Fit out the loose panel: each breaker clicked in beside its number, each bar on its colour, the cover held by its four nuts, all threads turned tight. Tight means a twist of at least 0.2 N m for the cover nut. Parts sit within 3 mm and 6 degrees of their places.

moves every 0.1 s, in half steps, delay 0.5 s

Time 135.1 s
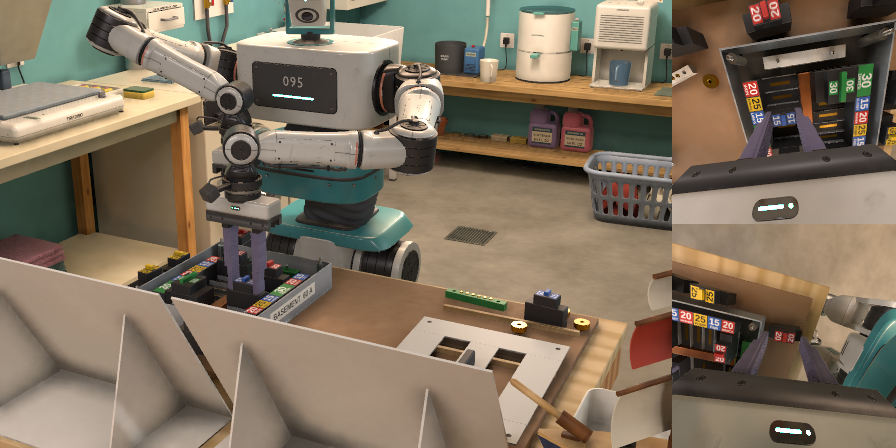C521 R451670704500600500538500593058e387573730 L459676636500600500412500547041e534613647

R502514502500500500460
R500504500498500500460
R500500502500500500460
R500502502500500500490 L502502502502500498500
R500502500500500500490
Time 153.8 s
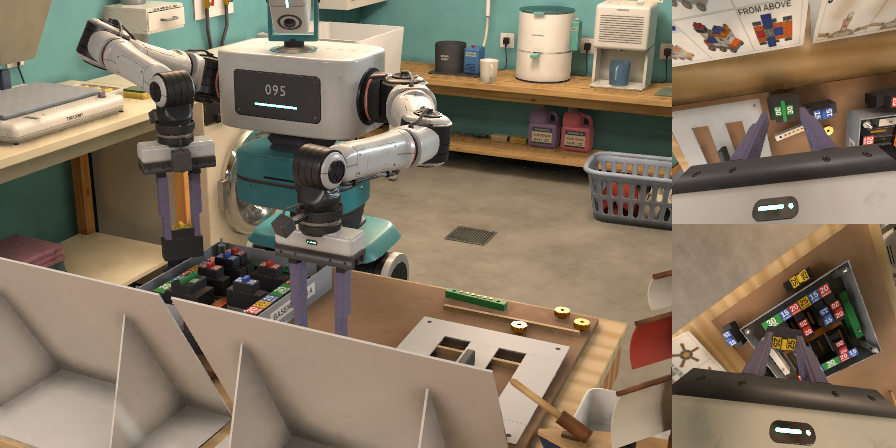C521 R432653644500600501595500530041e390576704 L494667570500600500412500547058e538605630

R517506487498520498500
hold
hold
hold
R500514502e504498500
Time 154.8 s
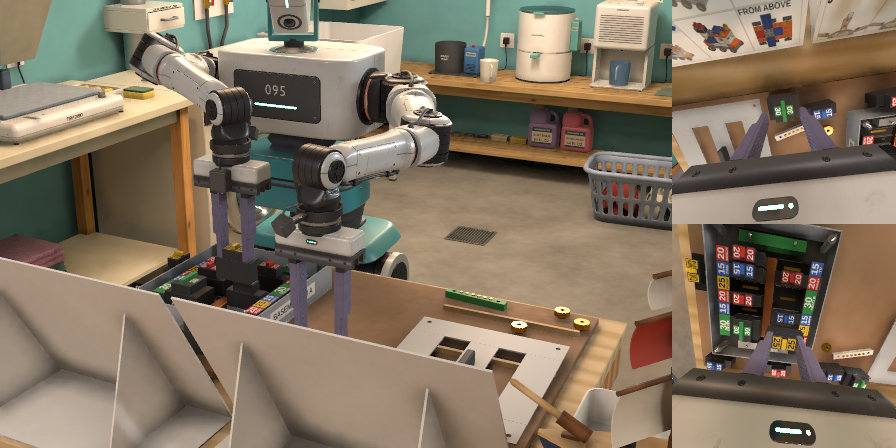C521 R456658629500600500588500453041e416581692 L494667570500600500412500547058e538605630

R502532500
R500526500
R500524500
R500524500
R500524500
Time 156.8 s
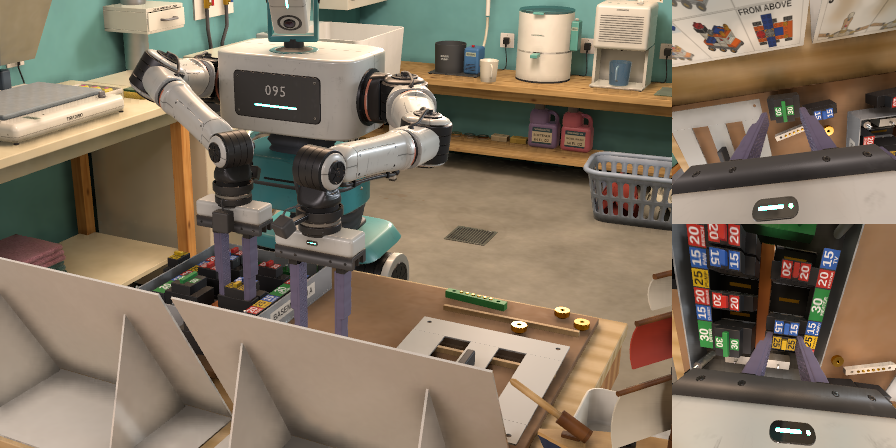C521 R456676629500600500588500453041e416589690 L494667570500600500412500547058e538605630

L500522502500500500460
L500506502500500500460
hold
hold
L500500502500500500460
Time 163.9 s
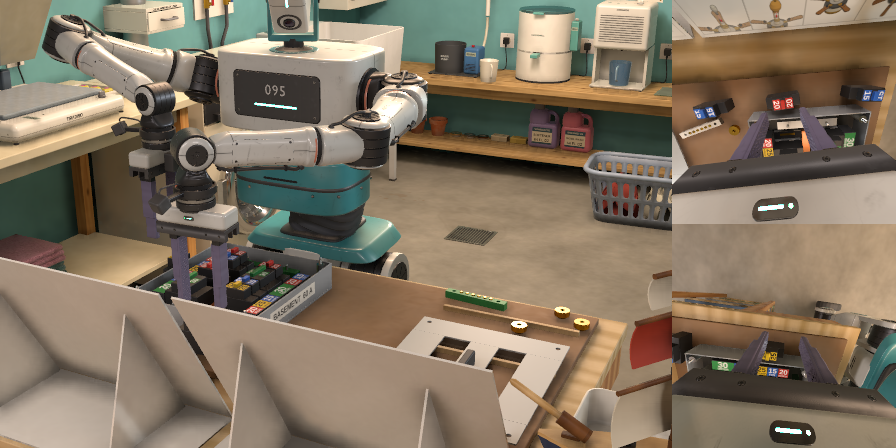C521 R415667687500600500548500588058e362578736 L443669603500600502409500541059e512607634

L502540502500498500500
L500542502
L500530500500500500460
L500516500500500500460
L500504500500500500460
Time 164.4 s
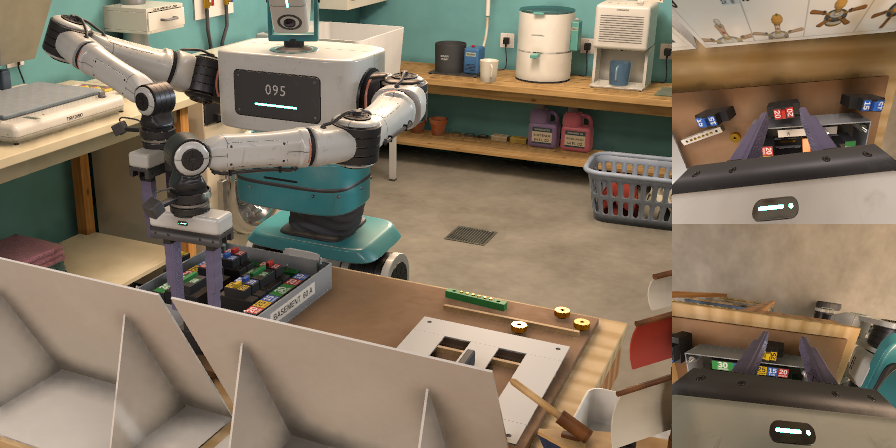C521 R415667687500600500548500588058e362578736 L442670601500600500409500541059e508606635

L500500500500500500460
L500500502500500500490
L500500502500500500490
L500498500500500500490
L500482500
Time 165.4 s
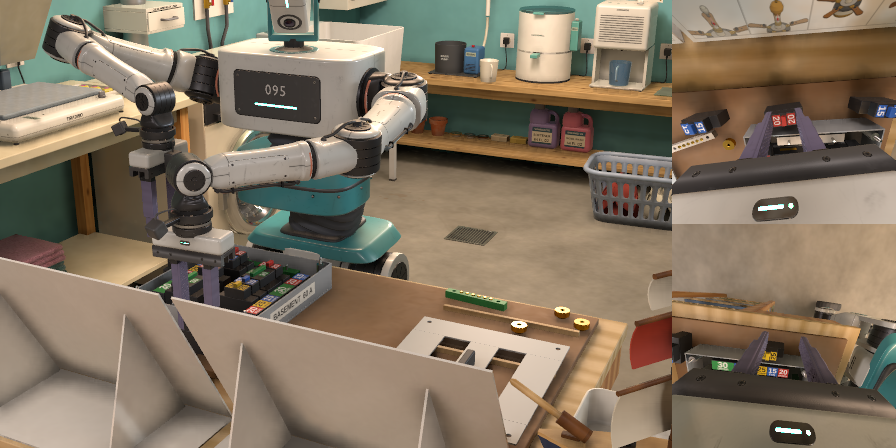C521 R415667687500600500548500588058e362578736 L442678601500600500408500540041e509611635

L534474570500506500500
L546492589502508500500
L541500580502508500500
L529502556502506498500
L514502531
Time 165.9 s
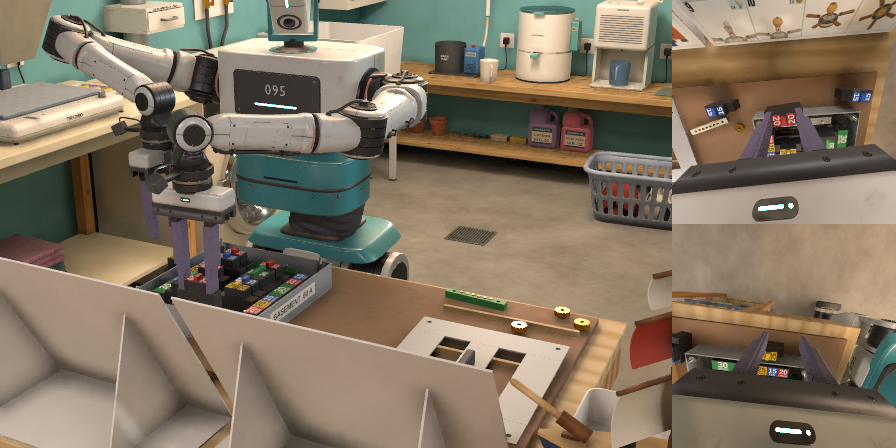C521 R415667687500600500548500588058e362578736 L443660604500600500409500541041e511602634

hold
L500500502
hold
L500502500
L498514502
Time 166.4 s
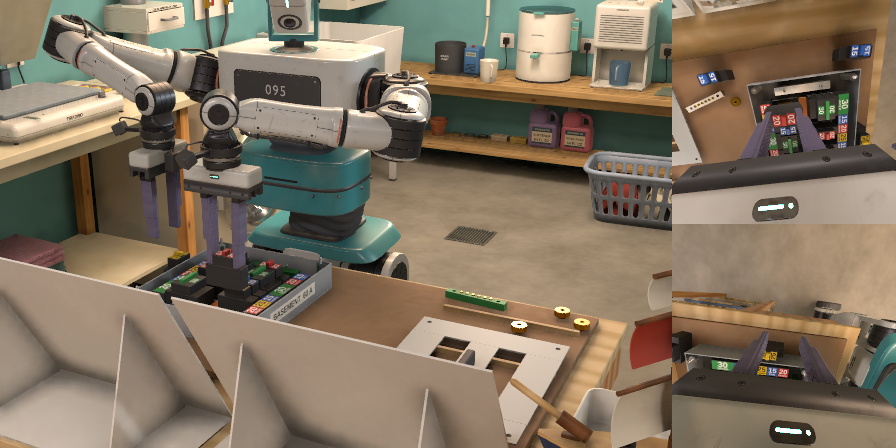C521 R415667687500600500548500588058e362578736 L453658622500600499411500546041e526602631

L496528502
L498540502
L500546500
L500544498
L502540498
L502532500
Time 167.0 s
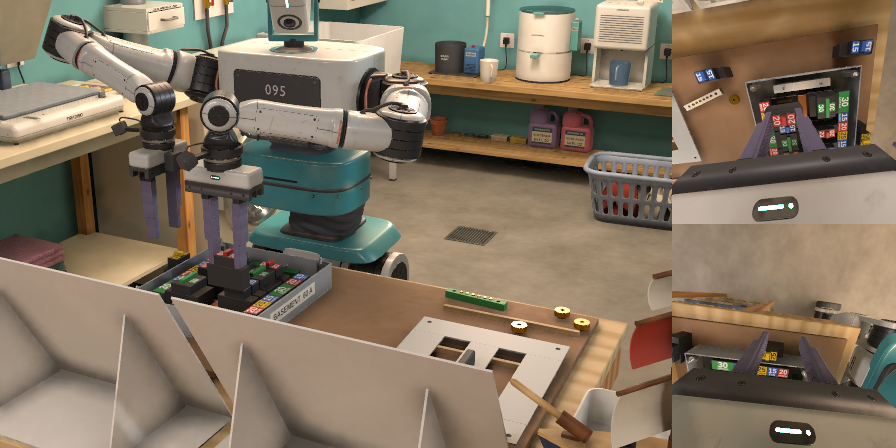C521 R415667687500600500548500588058e362578736 L453659623500600500411500546041e527603631

L500526502
L498522500
L500522498
L500522500
L500524500
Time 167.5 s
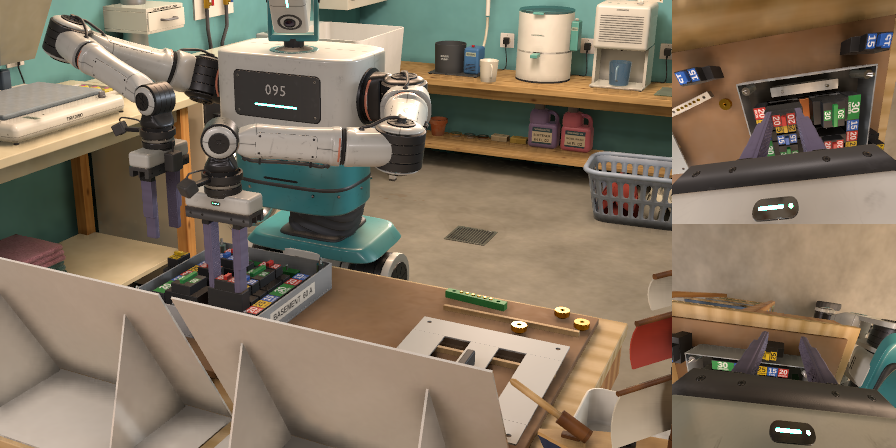C521 R415667687500600500548500588058e362578736 L453671623500600500411500546041e527609631

L500534500
L500542500
L500544500
L500542500
L500522500
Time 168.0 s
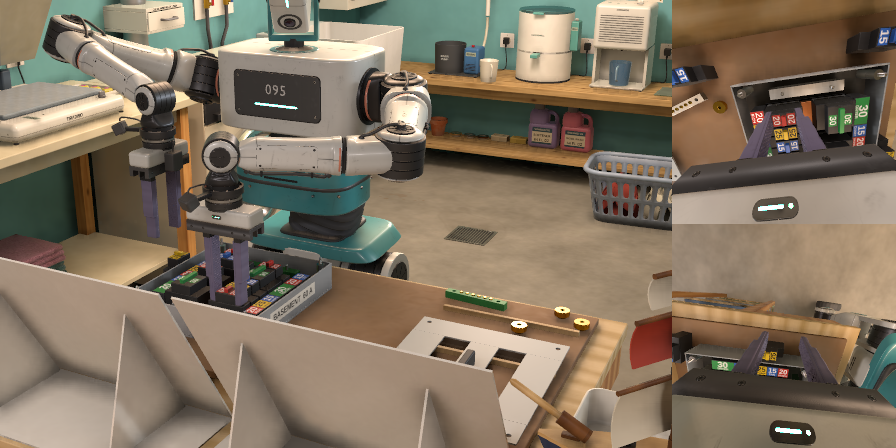C521 R415667687500600500548500588058e362578736 L453676623500600499411500546041e527611631

L500500500
L500494500
hold
hold
hold
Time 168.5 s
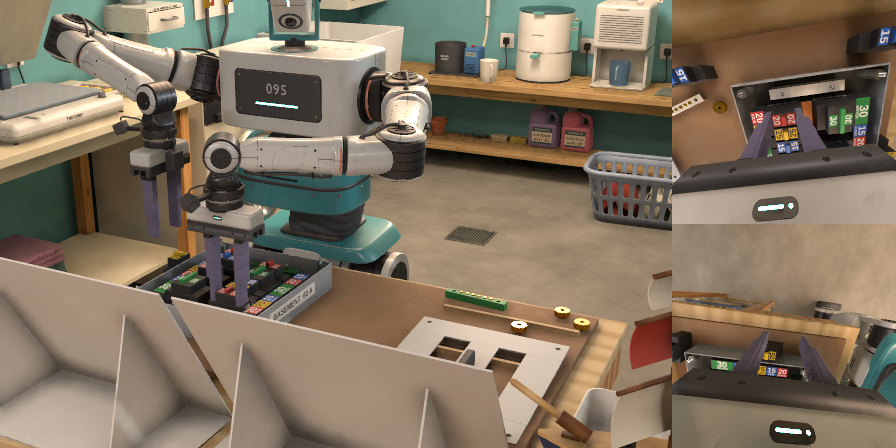C521 R415667687500600499548501588058e362578736 L453676623500600500411500546041e527612631

L500494500500500500512
hold
hold
hold
hold
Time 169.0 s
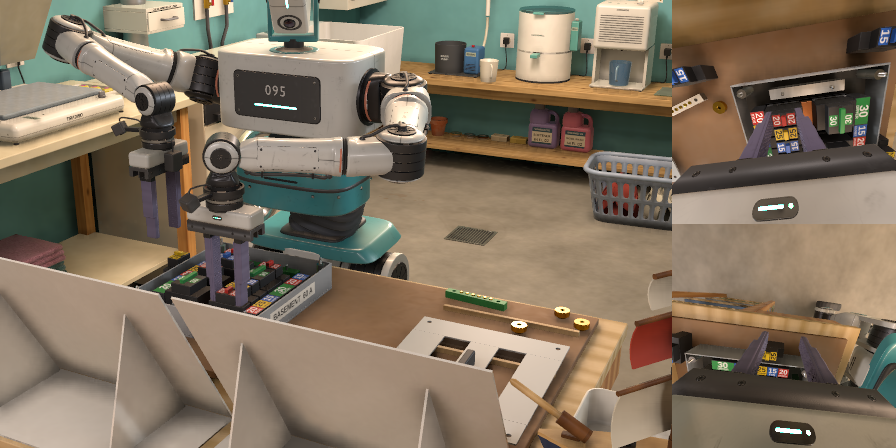C521 R415667687500600500548500588058e362578736 L453676623500600500411500546041e528612631

L500500502
L500500502
L500486502
L502468500
R507500490 L504464494
R515500477 L509470485
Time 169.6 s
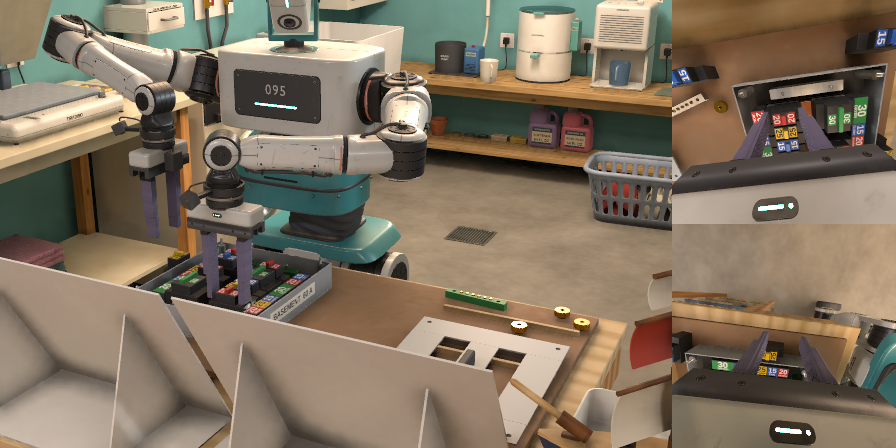C521 R415667687500600500548500588058e362578736 L453675623500600499411500546053e528611631

R527508458 L527484458502498500500
R537514444 L548494427500496500505
R533516450 L560500406500496500500
R522514467 L566502396500496500500
R511508483 L566506394500494500500
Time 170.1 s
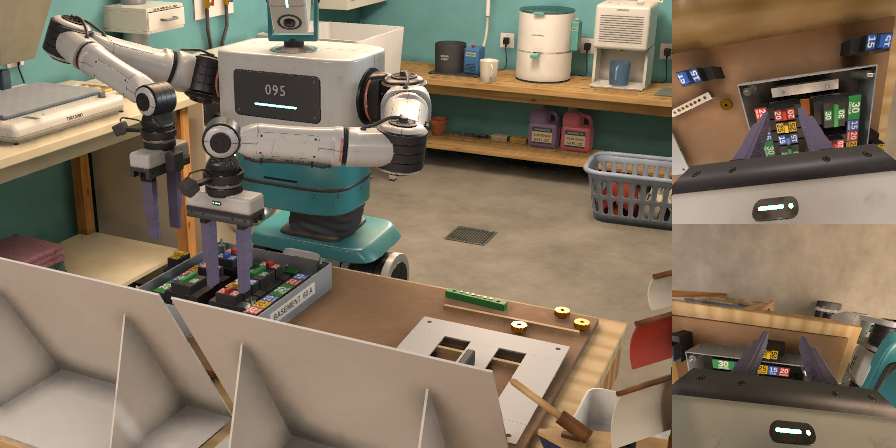C521 R416667685500600500548500588058e363578735 L453669622500600499411500546053e528609631

L566512398498494500500
L553514421498496500500
L537512446
L516508471
hold
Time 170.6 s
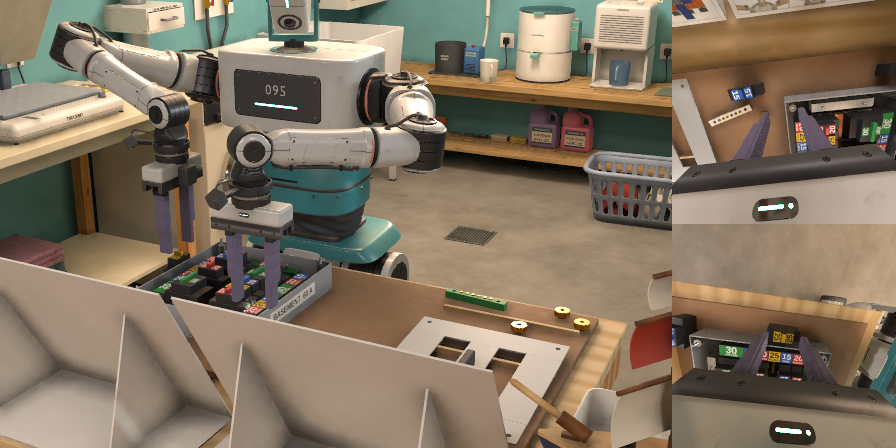C521 R423670674500600500548500588058e370580722 L468668600500600501410499543057e535607630

L500500498
hold
R500502500
R498520500
R498538502
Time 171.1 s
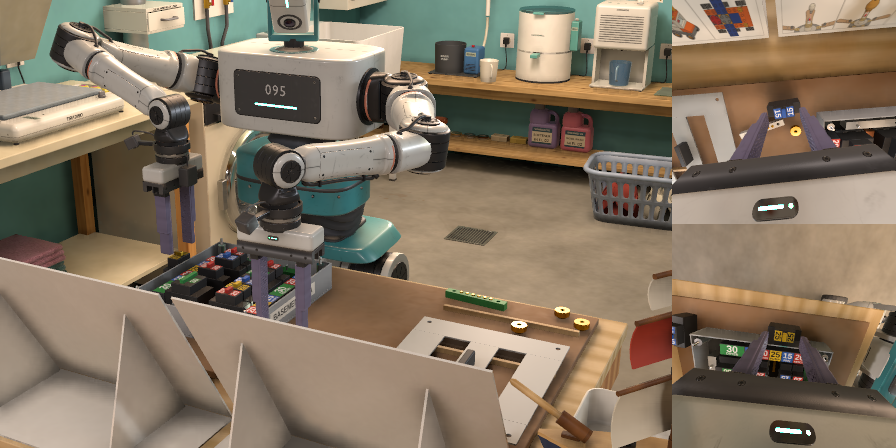C521 R423670674500600500548500588058e370580722 L478670584499600500409499541058e537608630

R500540502
R500530500500500500460
R500516500500500500460
R500506500500500500460
hold
R500500500500500500460
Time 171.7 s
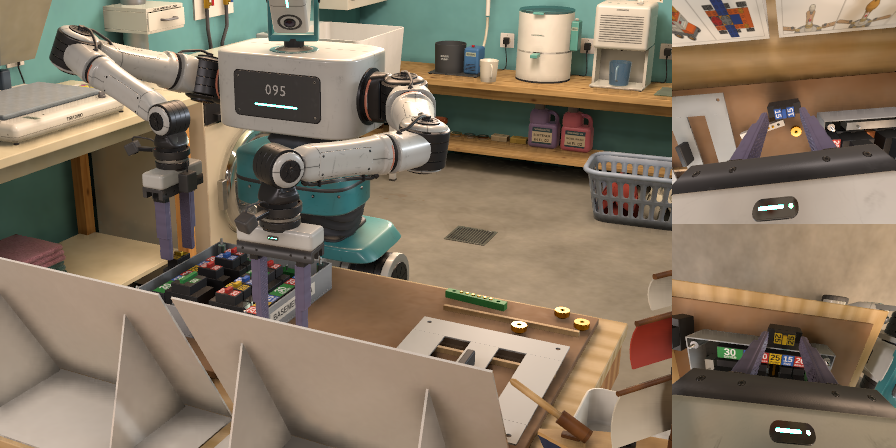C521 R423674674500600500548500588058e370582721 L478670583500600500409500541058e537608630

R500500500500500500490
R500498500500500500490
R500484500500500500490e502486504
R500466500e502478508
R500440500e501468516
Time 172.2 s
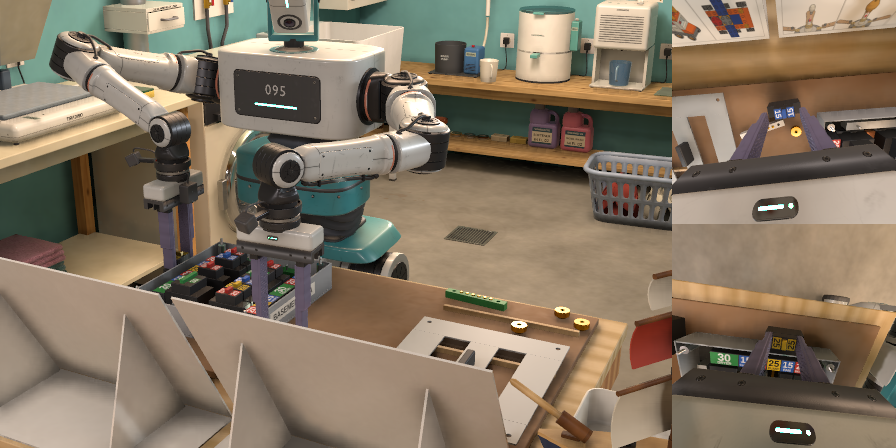C521 R423679674500600500548500588041e370584720 L478670583500600500409500541058e537608630

R500418500
R502418498500502500500
R504436496500508500500
R513462491502528500500
R523486485502550500500
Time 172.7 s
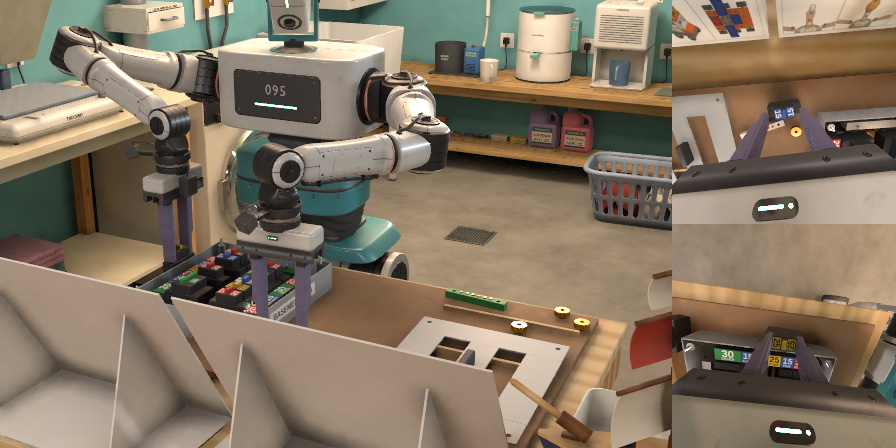C521 R423674674500600500548500588041e370582720 L478670583500600500409500541058e537608630

R533498476500564500500
R536500474498572500500e538476472
R536500474498576500500
R538500474498578500500
R538498474500580500500
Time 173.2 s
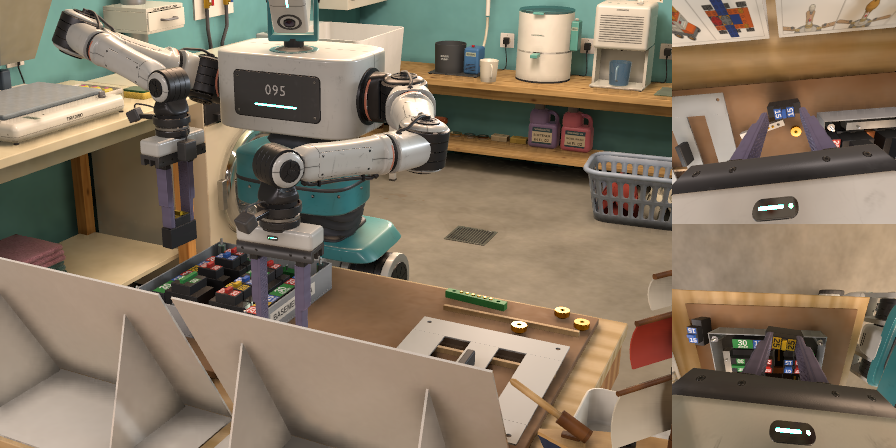C521 R425657673500600501561500579041e371574724 L478670584500600500409500541058e537608630

R536498474500578500500
R537500476500576500500
R537500476498574500500e547480481
R529502480498558500500e539484486
R519504487500538498500e523492491
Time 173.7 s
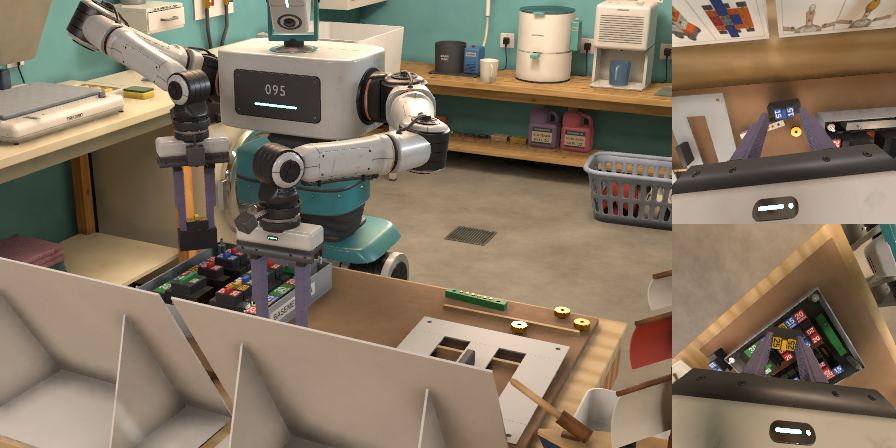C521 R435657666500600500598500521041e382568716 L478670583500600500409500541058e537608630

R508502494500520498500e510498495
hold
hold
R500514502
R500530502500500500500
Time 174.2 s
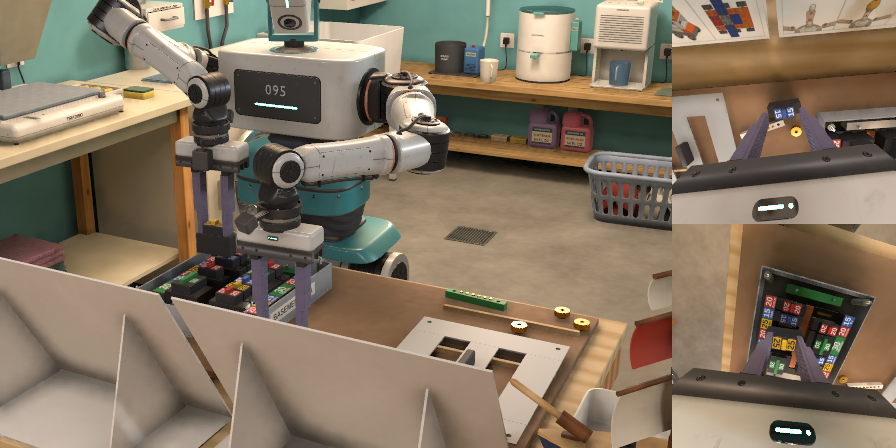C521 R444658659500600500591500459041e394564709 L478670583500600500409500541058e537608630

R500542502
R500546500
R500546500
R500540500
R498532500
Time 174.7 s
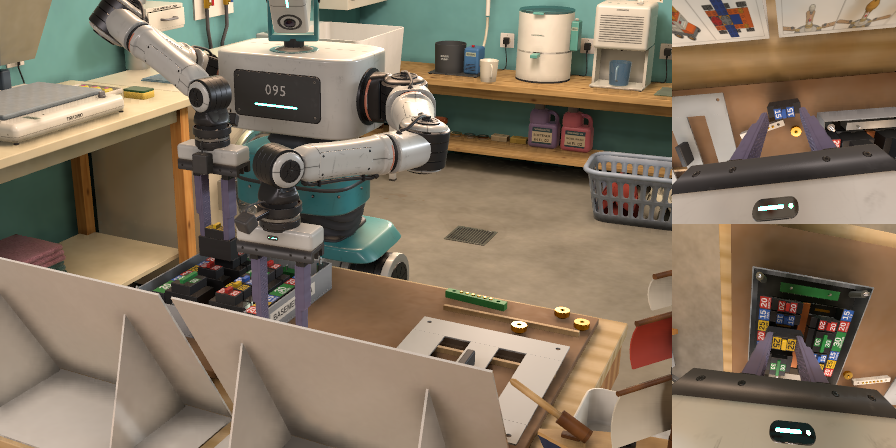C521 R445660659500600500589500454041e395564709 L478670584500600500409500541058e537608630

R500526500
R500522502
R500518500
R500518500
R500520500
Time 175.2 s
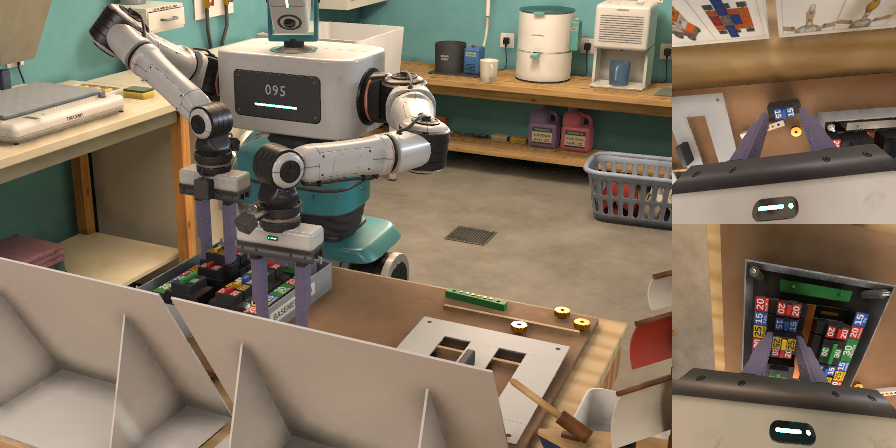C521 R445672659500600500588500453041e395570705 L478670583500600500409500541058e537608630

R500528500 L500502500
R500534500500500500500
R500538500
R500536500
R500516500
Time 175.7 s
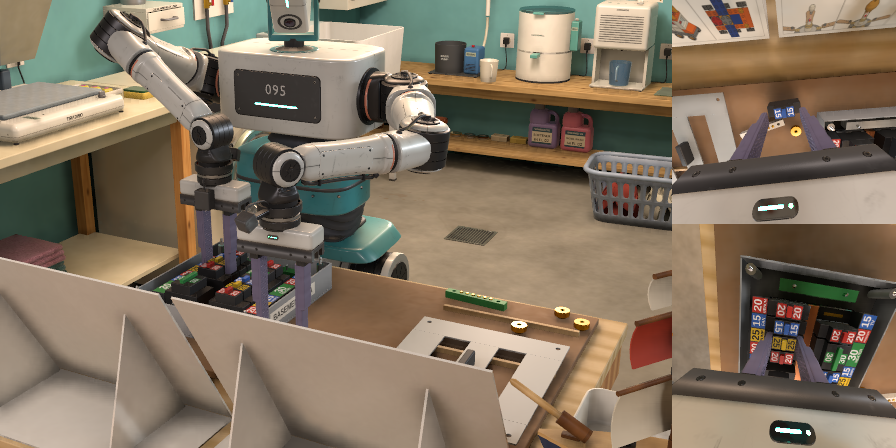C521 R445676659500600500588500453041e396572703 L478670584500600500409500541058e537608630

R500498500
R500492500
hold
R500492500
hold
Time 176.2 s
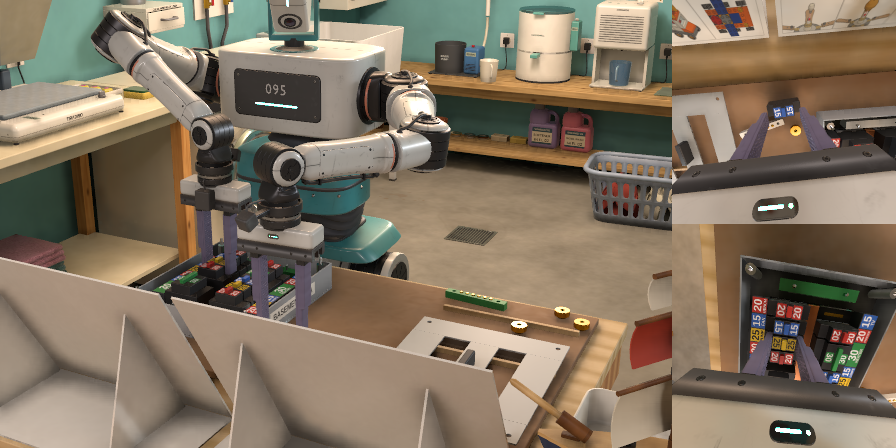C521 R445676659500600500588500453041e396573703 L478670584499600499409500541058e537608631

L500504500
L498522502500498500500
L498538502
L500538502
R500492500500500500512 L500528502500500500460
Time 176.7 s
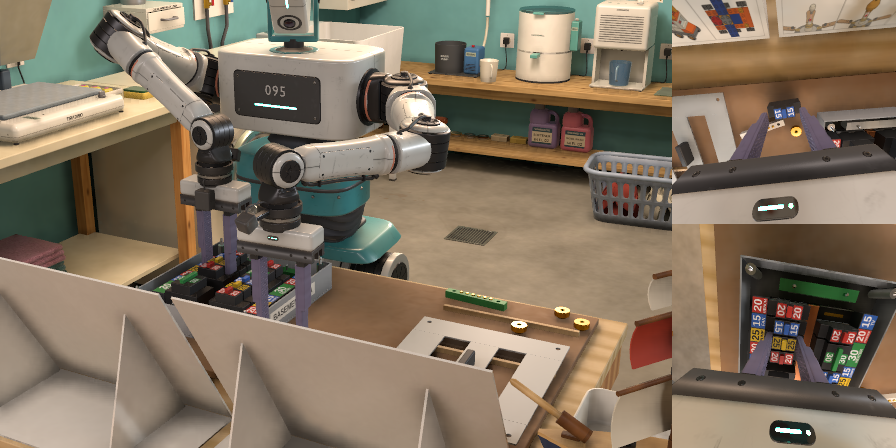C521 R445676659500600500588500453041e396572703 L478670584500600500409500541058e537608630

L500516502500500500460
L500506500500500500460
hold
L500500500500500500460
hold
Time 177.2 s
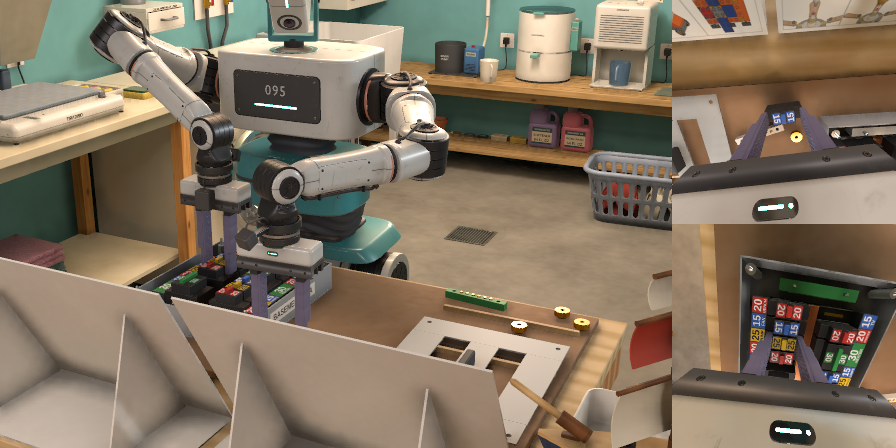C521 R445676659500600500588500453041e396572703 L478677584500600500408500540058e537610631

R500500502
R500486502
R498470500
R494460494
R483456485500502500500 L500498500
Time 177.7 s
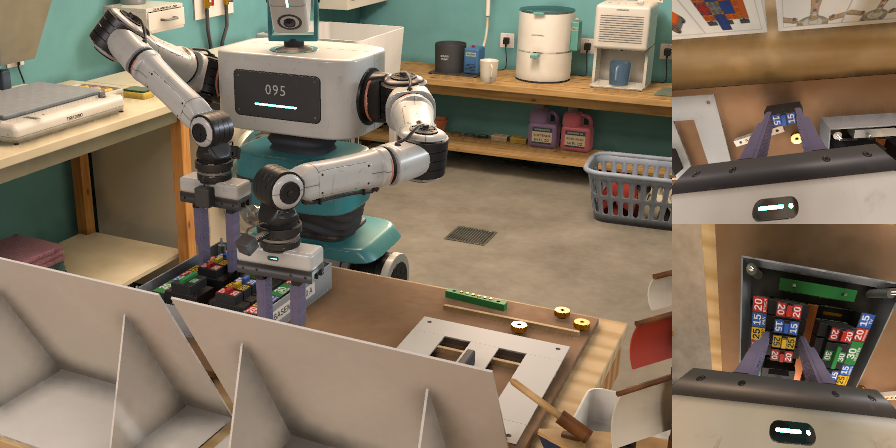C521 R445675659500600500588500453053e396572704 L478679584500600500408500540041e537611631

R462472462 L500486502
R438490442500504500500 L498466508
R421500429 L496438532e520464499
R415502423500504500505 L496420562500502498500e532460500
R413504421500506500500 L495420588
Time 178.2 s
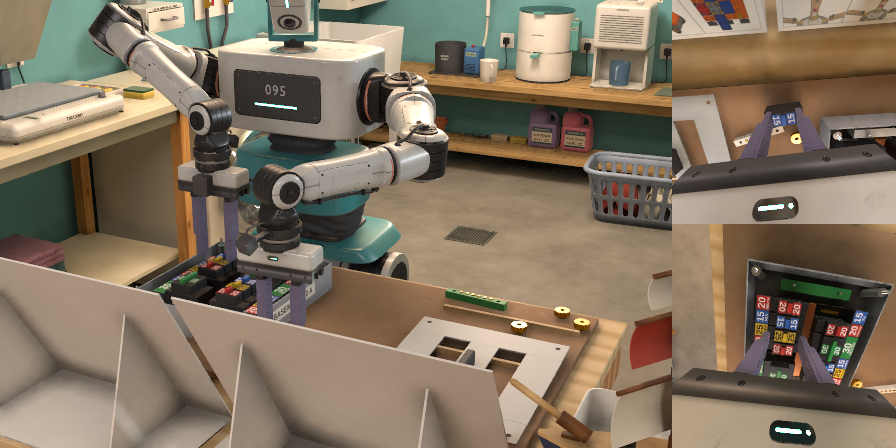C521 R444668658500600500588500453053e395569705 L478679584500600500408500540041e537611631

R415510421498506502500 L493436607502502500500
R415518421498504502500 L491462615502504500500
R421520425498504502500 L491484617502504500500
R440518442 L491496617504504500500
R461512460498502502500 L493500617
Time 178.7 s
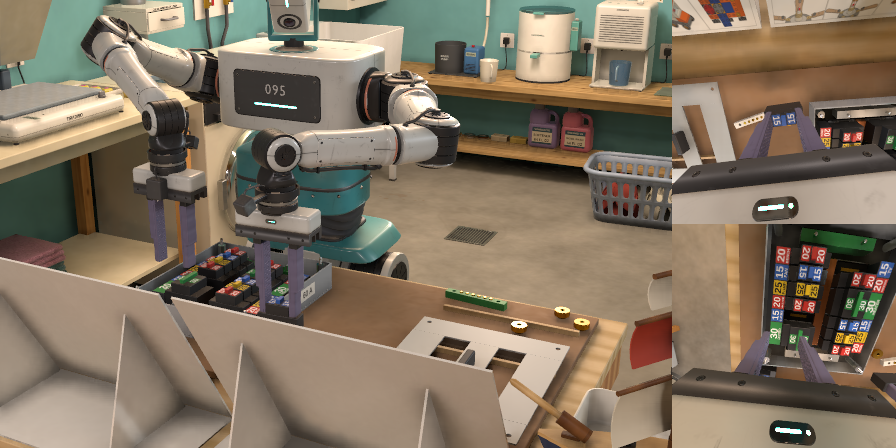C521 R424665641501600501587500450053e391575704 L477664594500600499409500541041e541605631

R481506479 L491500617502504500500
L489500617
L489500617502504500500
L491500609e470490496
L493502583502502500500
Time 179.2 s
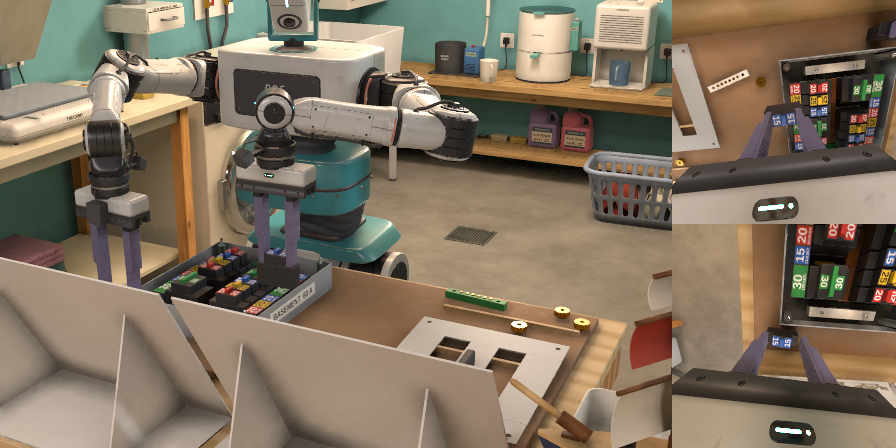C521 R404670622501600501585500447058e396590696 L475657625500600499410500544041e549603632

L495504554
L498504526
hold
L500500502
hold
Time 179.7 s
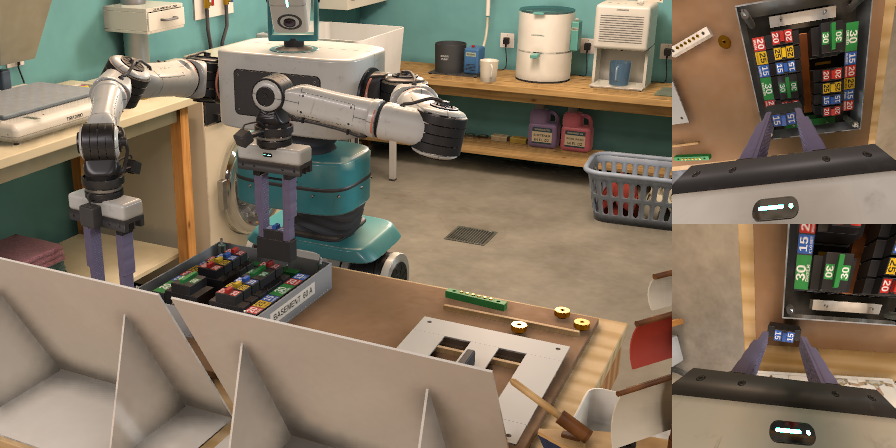C521 R403670621500600500584500446058e398593695 L473657655500600499411500546041e544602631

L498502500
L498514500
L498528502
L500540502
L502546502
L502544500
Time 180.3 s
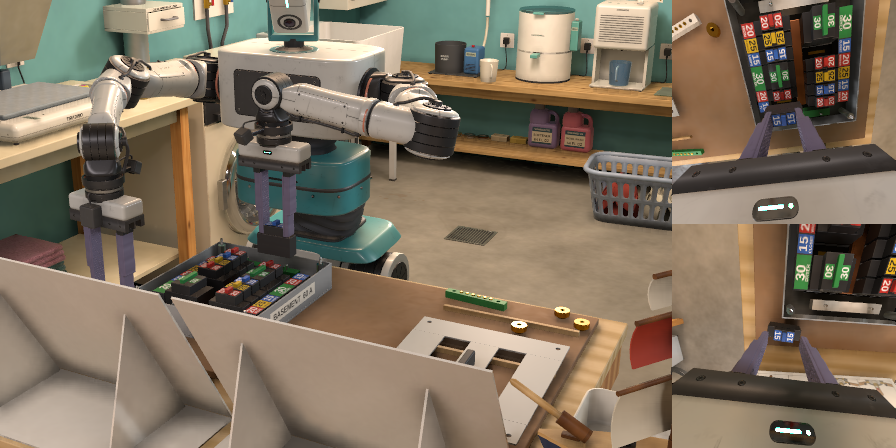C521 R403670621500600500584500446058e398593695 L472658660500600500411500547041e541602631

L502540498
L500532498
L500526500
L500522500
L500522500
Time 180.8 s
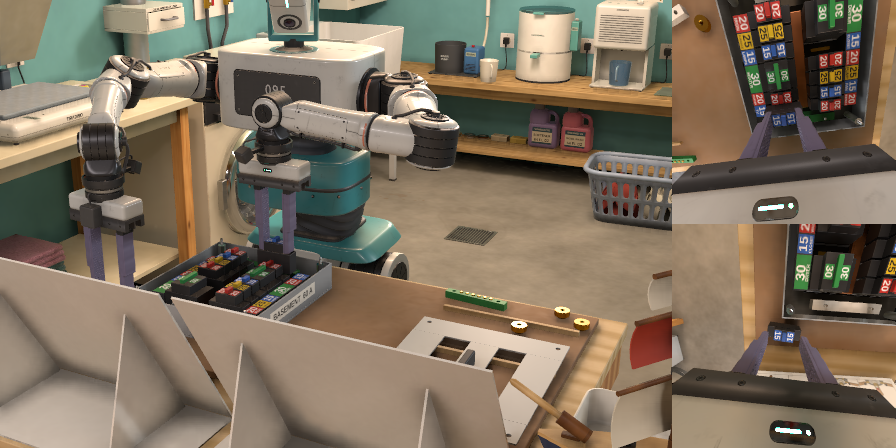C521 R403670621500600500584500446058e398592695 L472668660500600500411500547041e541606631

L500522500
R500500500 L500526500
L500528500
hold
L500512500
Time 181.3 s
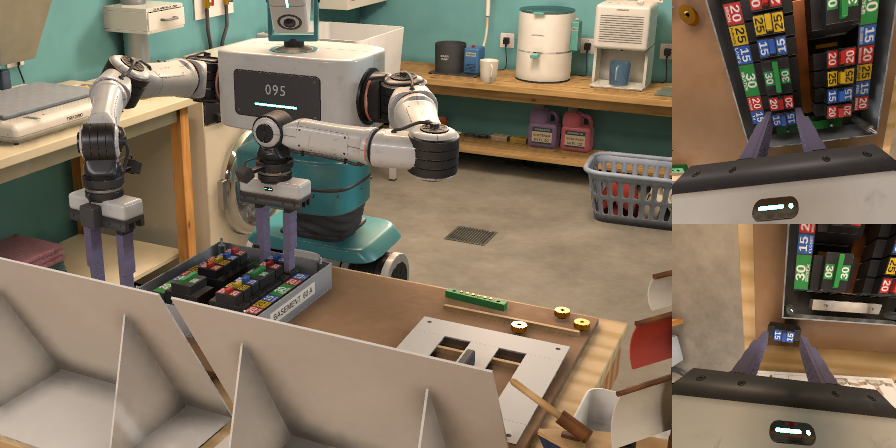C521 R403670621500600500584500446058e398592695 L472676660500600500412500547041e542611631

L500498500
L500494500
hold
hold
hold
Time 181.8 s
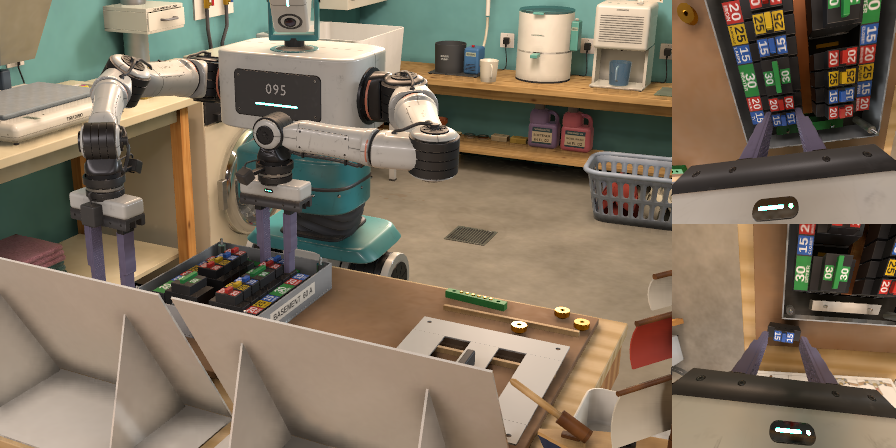C521 R403670621500600500584500446058e398592695 L472676660500600500412500547041e542612631

R500520502
R500540504
R500542504
R500530500500500500460 L500494500500500500512
R500516500500500500460
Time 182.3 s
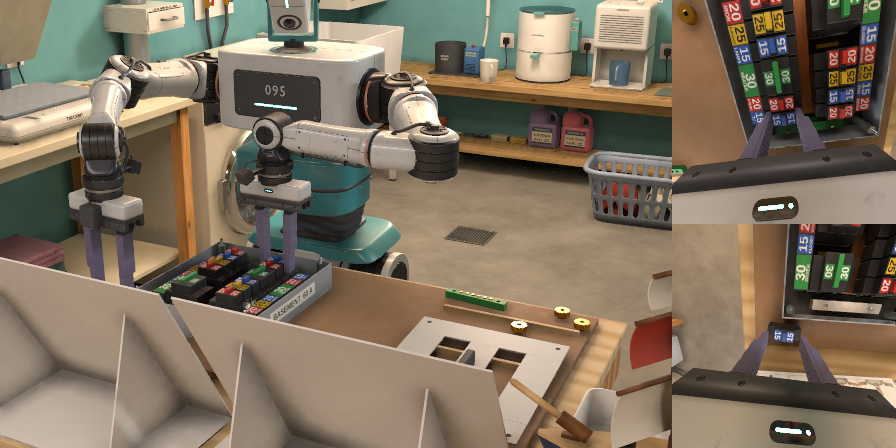C521 R403670621500600500584500446058e398592695 L472676660500600500412500547041e542612631

R500504500500500500460
R500500502500500500460
R500500500500500500490
R500498500500500500490 L500502502
R500496500500500500490 L500500502
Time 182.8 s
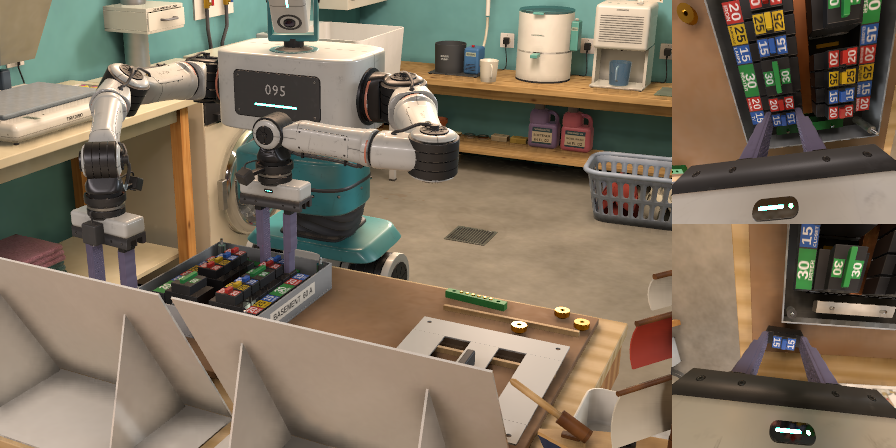C521 R403679621500600500584500446058e398596695 L472676660500600500412500547041e542612631

R500482500 L500486500
R500460500 L502468500500502500500
R502430502 L508452498500504500500
R508408507 L522446493500510500500
R534408524500498500500e491428525 L551464481500526500500
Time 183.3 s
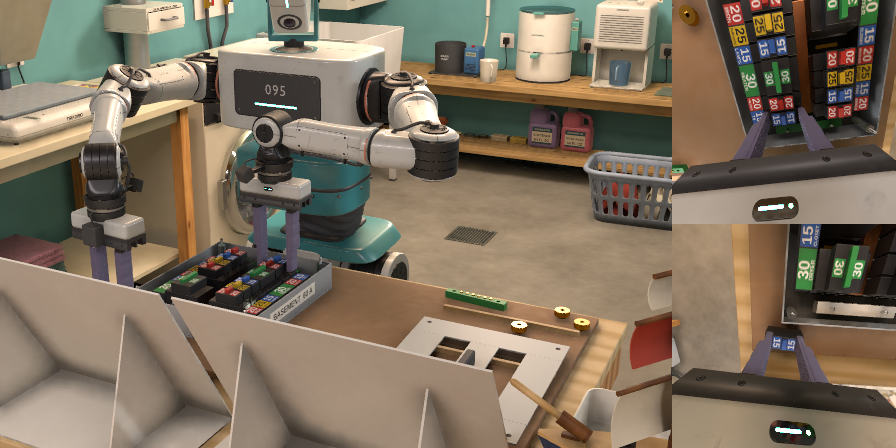C521 R403679621500600500584500446041e398597695 L472675660500600500412500547053e541611631

R563424544500496500500e486420533 L580486471500544500500
R584456561500494500500e484432533 L602496468500554498500
R597486572502494498500e490448529 L610500467500556498481
R601508574502494498500 L612508469500558498500
R596518570502494500500 L615516475500560498500
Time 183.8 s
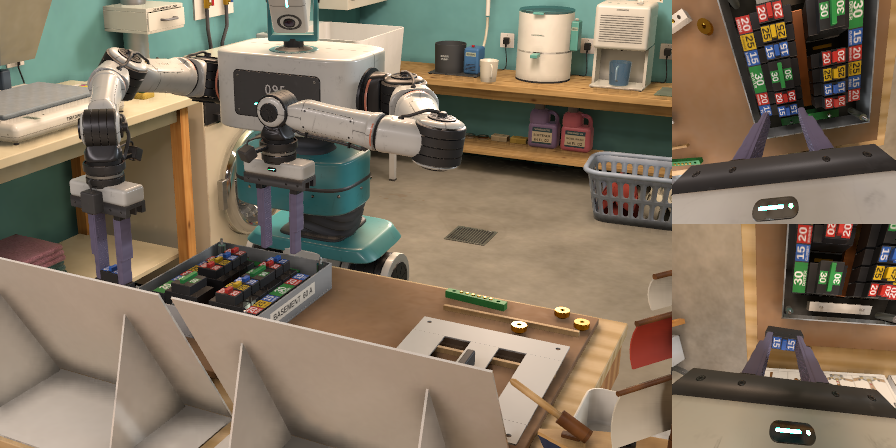C521 R405662622500600500584500446041e397589696 L476665659500600500415500553053e544607631

R576518555502494500500 L615526479500560500500
R550512537 L615532481500560500500
R525506516 L615534485500560498500
L616534491500560498500
R500500500 L616536495500560498500
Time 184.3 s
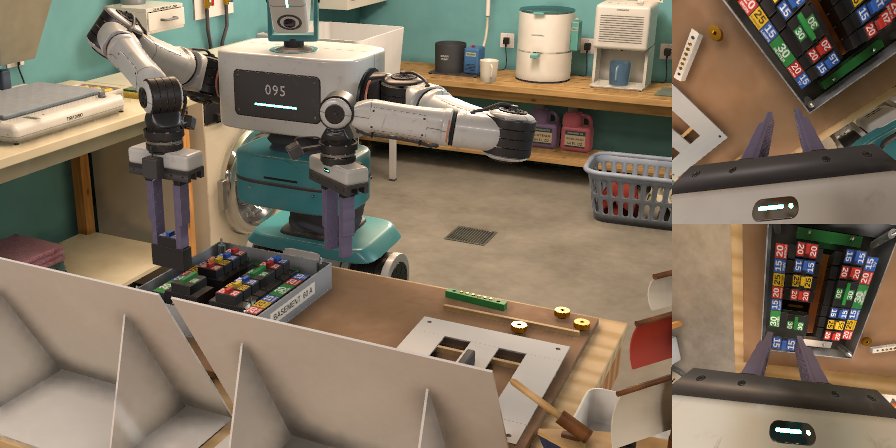C521 R429655640500600499587500451041e394571704 L504665650500600500452500588034e575607642

L616536497500560498500e549480619
L616534501500558498500e533482612
L609532505500556500500e522480605
L585524507500544498500e513484575
L554514505500528498500
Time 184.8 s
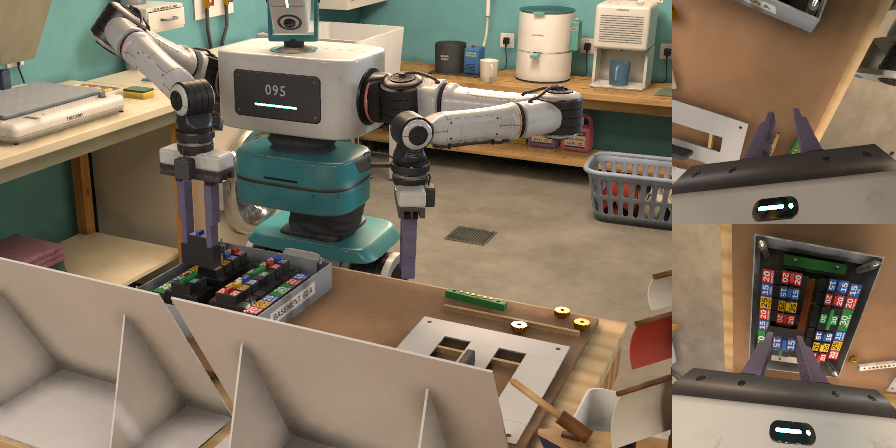C521 R438658647500600500588500453041e396569705 L536674646499600500507500600034e604604672

L526508502500514498500
hold
L500500500
hold
R500502500
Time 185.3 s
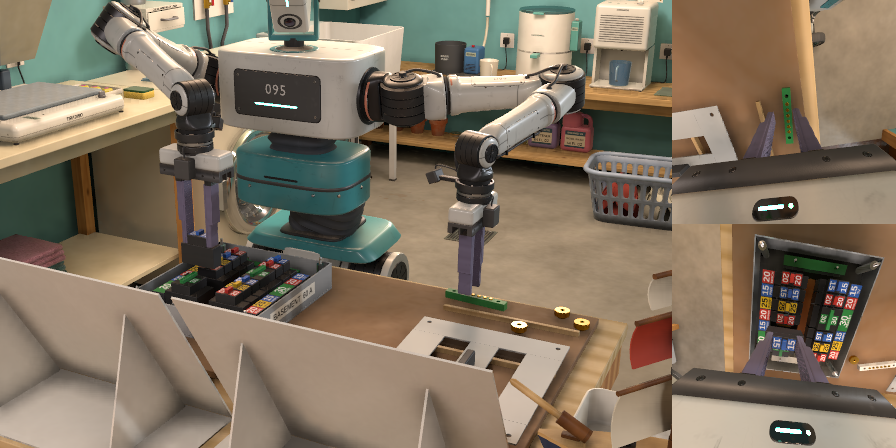C521 R438658647500600500588500453041e396569705 L563682647500600500551500586034e612599701

R500514500
R500528500
R502540500
R502546500
R500544500
